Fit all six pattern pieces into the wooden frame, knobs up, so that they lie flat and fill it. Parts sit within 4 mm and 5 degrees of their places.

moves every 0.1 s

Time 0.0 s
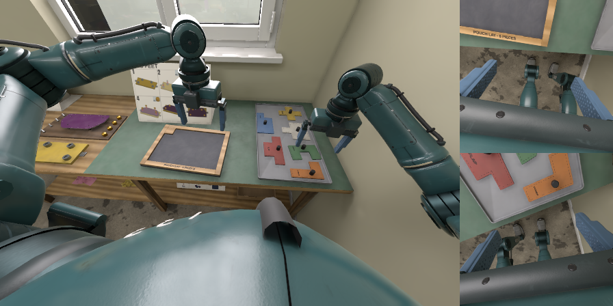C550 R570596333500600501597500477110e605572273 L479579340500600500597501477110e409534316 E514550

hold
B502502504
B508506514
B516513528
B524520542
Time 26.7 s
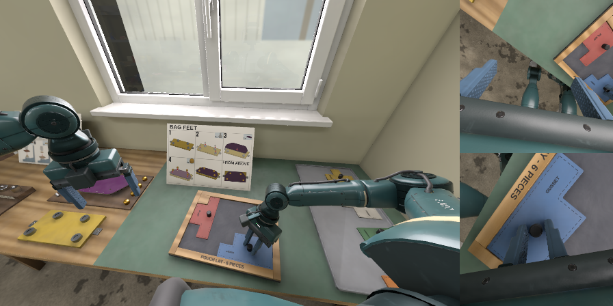C536 R515643306468591474437500577030e603571304 L424584310499600500595500531110e377539253 E482536

hold
R500499500
R500495500
R501489500
R505481499
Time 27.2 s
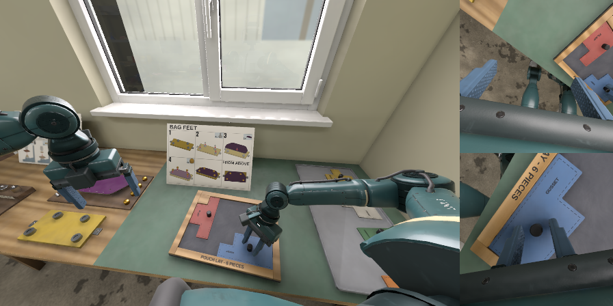C536 R516641306468591474437500577038e604570304 L424584310499600500595500531110e377539253 E482536

R510475498501499499500
R521477497502498498500
R533485494502497497500
R546493491502496497500
R554498490503495496500
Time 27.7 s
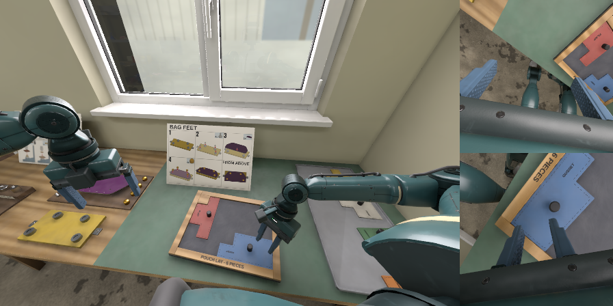C536 R529632303473593476434500575038e614561296 L424584310499600500595500531110e377539253 E482536

R559500489504495495500
R560500489504495495500
R560500489504495496500
R559500488504495496500
R560500488504495495500
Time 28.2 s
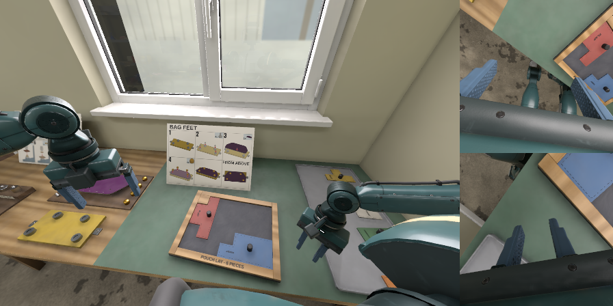C536 R560632298481596481427499569038e627544273 L424584310499600500595500531110e377539253 E482536

R559500489504495495500e508469457
R560500489504495495500e504471458
R559500489504495496500e501474459
R560500489504495496500e497473465
R559501490505495496500e495476469
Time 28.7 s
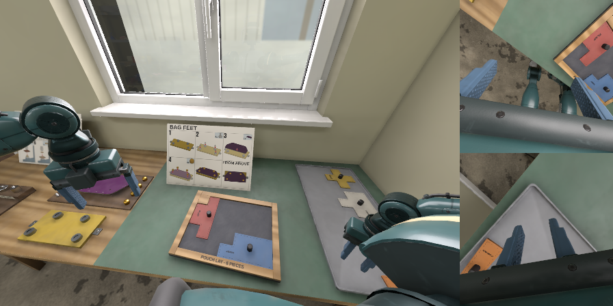C536 R591632292490599488422500562038e629529252 L424584311499600500595500531110e377539253 E482536

R560503489505495496500e494480474
R560504489505495496500e495485477
R558504489504495496500e496490481
R554505490504495497500
R546505491504496497500
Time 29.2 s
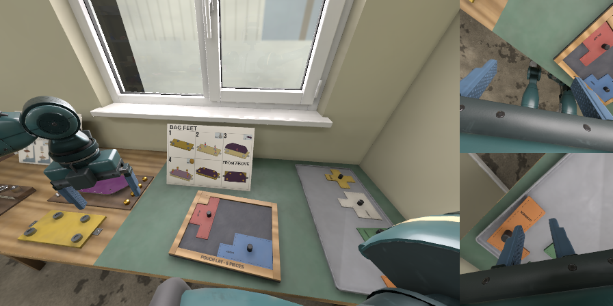C536 R618634288497600495417500556038e626522241 L424584311499600500595500531110e377539253 E482536

R537505493504497497500
R526504495502498498500
R516503497501498499500
R508501499
hold
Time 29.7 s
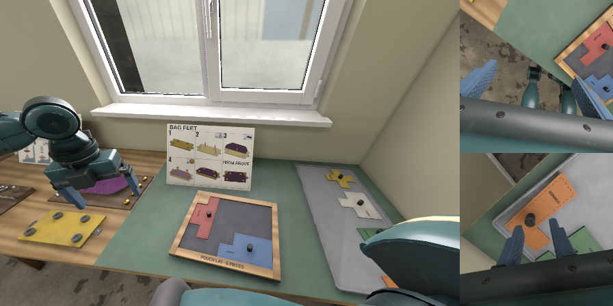C536 R633636285500600500414500552038e626522239 L424584310499600500595500531110e377539253 E482536

hold
hold
R501502500
R502504499
R503508498
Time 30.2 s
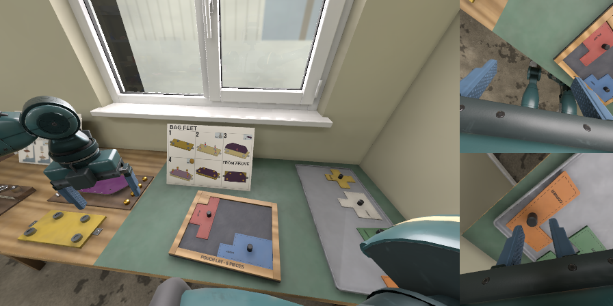C536 R634638284500600500414500552038e626523239 L424584310499600500595500531110e377539253 E482536

R504511498501500500500
R503516498
R502518499
R501516499
R501511500
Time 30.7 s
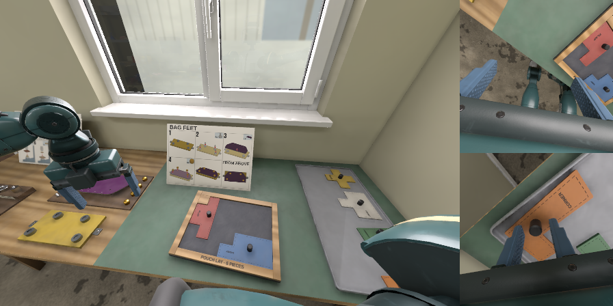C536 R635645284500600500414500552038e628527243 L424584310499600500595500531110e377539253 E482536

R500506500
hold
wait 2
R500499500500500500462
hold
R500500500
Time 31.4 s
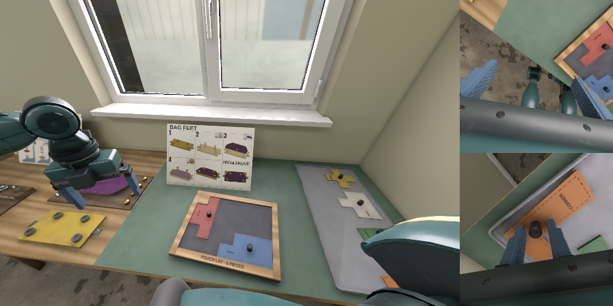C536 R635646284500600500414500552027e628527244 L424584310499600500595501531110e377539253 E482536

hold
hold
hold
R500496500
R500488500
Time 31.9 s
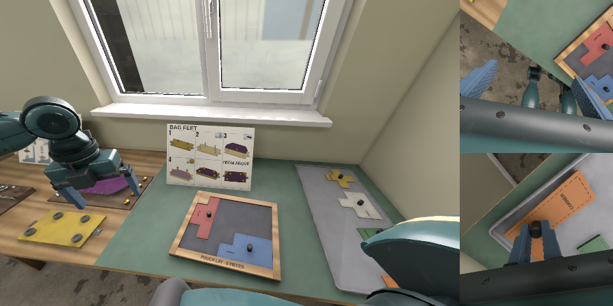C536 R635645284500600500414500552016e628527243 L424584310499600500595501531110e377539253 E482536

R497476501500502500500
R492465504500505500500e492483480
R483465509500512500500
R471474514500520500500
R460487520500527500500
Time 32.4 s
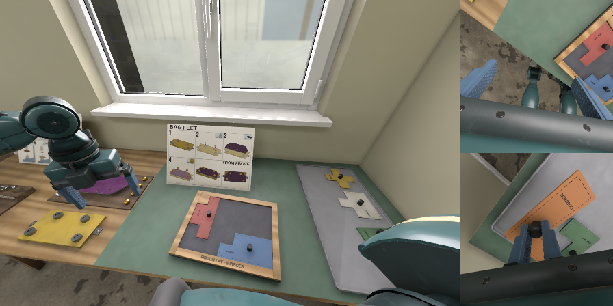C536 R627630288500600500428500569016e625519237 L424584311499600500595501531110e377539253 E482536

R452495524500533500500
R447500527500537500500e507512523
R445501527500539500500e509521525
R443501528501541501500e508526530
R443500528501541501500e507530533
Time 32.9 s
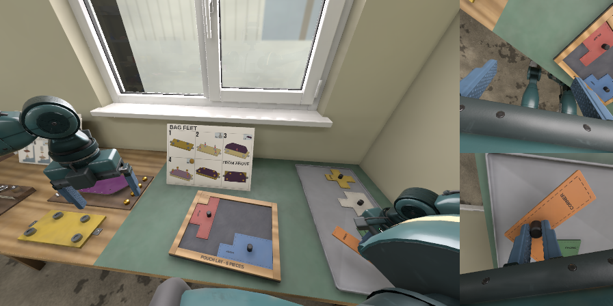C536 R599630302500600500486500599016e628525250 L424584311499600500595501531110e377539253 E482536

R443500528500540501500
R443500529500540500500
R444501528500541500500
R444501528501541500500
R444500528501541500500
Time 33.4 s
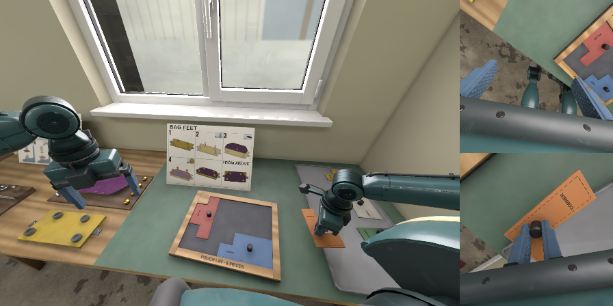C536 R569630316500600500554500584016e627544273 L424584310499600500595501531110e377539253 E482536

R443500528501540500500
R443500528500540501500
R443500528501540501500
R443500528501541501500e459526547
R444501528501540500500
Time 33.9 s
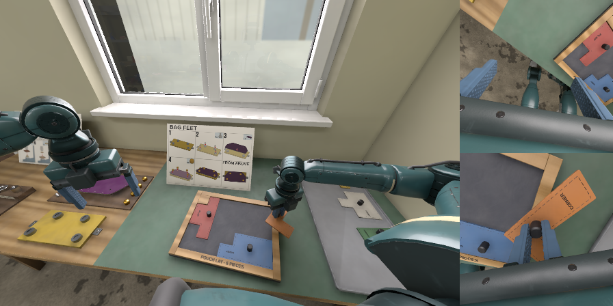C536 R540630330500600501596500527016e611561299 L424584311499600500595501531110e377539253 E482536

R443500528500540500500
R443500528500540501500
R444500527501540501500
R447500526501538500500
R452501524501534500500e451509520
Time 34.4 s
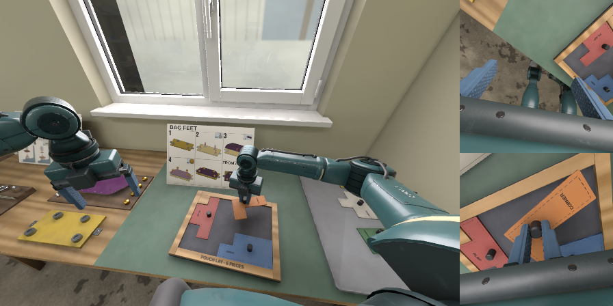C536 R511630344500600500591500459016e584571316 L424584310499600500595501531110e377539253 E482536

R461505520501528500500e459506514
R472512514501520500500
R482520509501513501500
R491524505501508501500
R497519502
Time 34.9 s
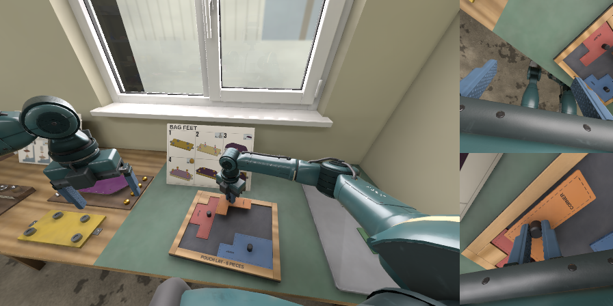C536 R500638350500600501576501435016e569576320 L424584310499600500595501531110e377539253 E482536

R499510500
hold
R500501500
hold
hold
R500501500499500500500
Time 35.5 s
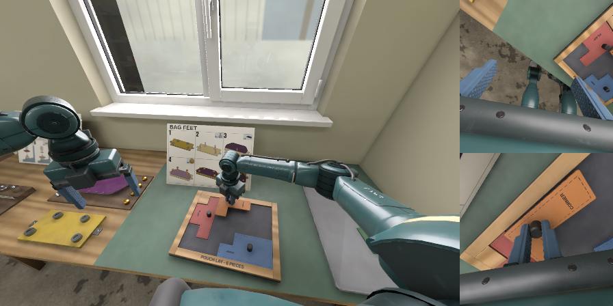C536 R499640350500600501576501435016e569577319 L424584310499600500595500531110e377539253 E482536

R500502499
R499504499499499500500
R499505499
R500506499
R500505500
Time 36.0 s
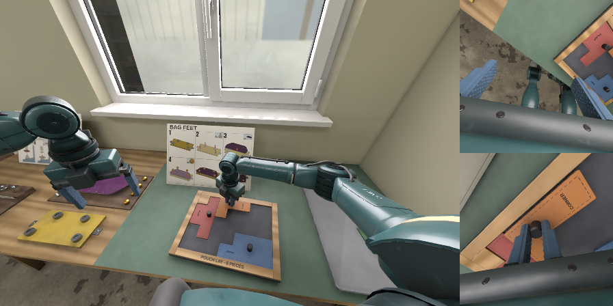C536 R499642349500600500577500436016e568578319 L424584310499600500595501531110e377539253 E482536

R500504501
R499503502
R499502502
R499502501
hold
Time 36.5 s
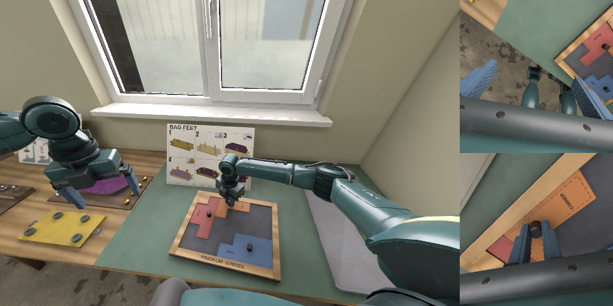C536 R499643350500600500577500436016e567578319 L424584310499600500595501531110e377539253 E482536

hold
R500501500500500500521
hold
R500500500
hold
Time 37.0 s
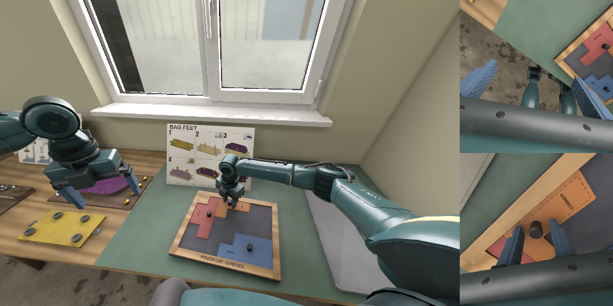C536 R499644350500600500577500436037e567578319 L424584310499600500595501531110e377539253 E482536

R500499500
R500494500
R501488501
R505480501500499500500
R512475500500497500500
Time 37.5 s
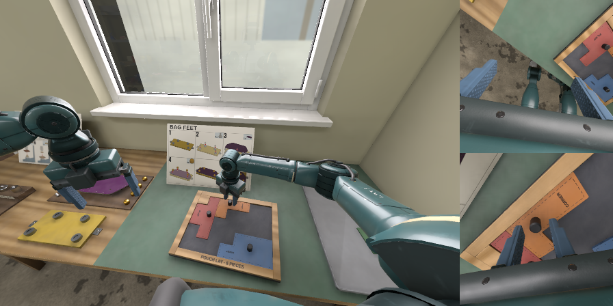C536 R500638350500600500577500437037e569577320 L424584310499600500595500531110e377539253 E482536

R525478500500493500500
R538485501500488500500e535486495
R552493501499485500500e544485489
R560498501499482500500
R564500501499481500500
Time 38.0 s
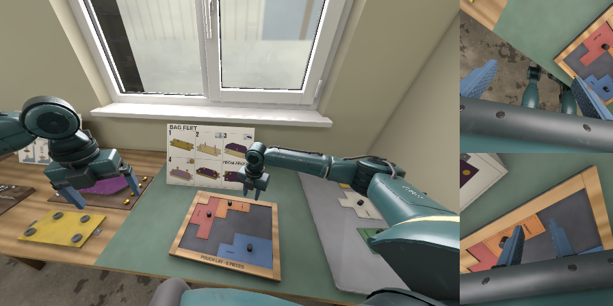C536 R524632351499600500591501458037e587570315 L424584311499600500595500531110e377539253 E482536

R565500501500481500500
R565500501500481500500
R565500501500481499500
R565500501500481499500
R565500501499480500500
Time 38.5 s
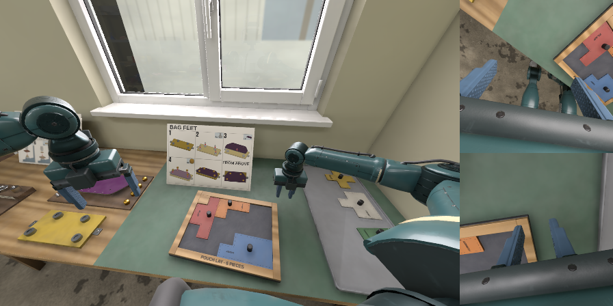C536 R558632352500600500600500491037e609562301 L424584310499600500595500531110e377539253 E482536

R565500501499480500500
R565500501500481500500
R565500501500481500500
R566499501500480499500
R564500501500480499500
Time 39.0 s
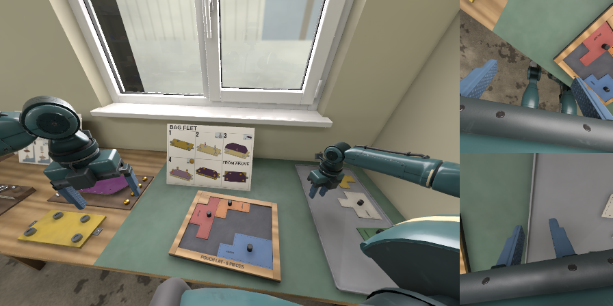C536 R588632352500600500598501522037e620554288 L424584311499600500595500531110e377539253 E482536

R565501501500481500500
R565503501500481500500
R565504501500480500500
R562505501500481500500
R559505501500482499500
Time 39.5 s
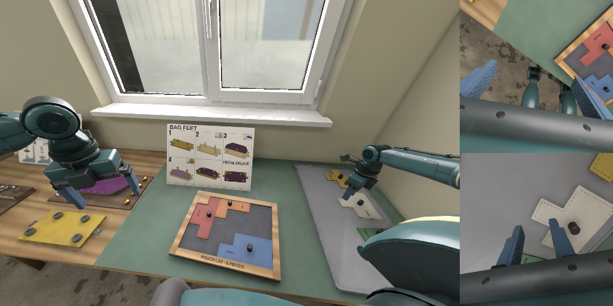C536 R622634353499600500585501553037e623551283 L424584310499600500595500531110e377539253 E482536

R549505501500485499500
R539505500500488500500
R526504500500491500500
R517503501500494499500
hold
